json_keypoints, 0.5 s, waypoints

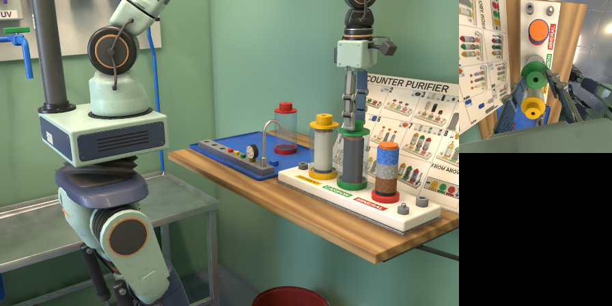R 487 -307 206, 0 0 -100, -94 -34 0, 51. Base. Camera -385 -1095 479, 52 80 -29, 83 -56 -3
{"arm": {"points": [486.8, -306.5, 326.2, 519.8, -294.8, 206.1, 453.4, -318.9, 206.3]}, "base": [0.0, 0.0, 0.000]}

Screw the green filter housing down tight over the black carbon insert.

{"arm": {"points": [486.3, -307.0, 326.5, 490.6, -272.1, 206.5, 481.2, -341.4, 206.4]}, "base": [-0.2, -0.3, 0.000]}
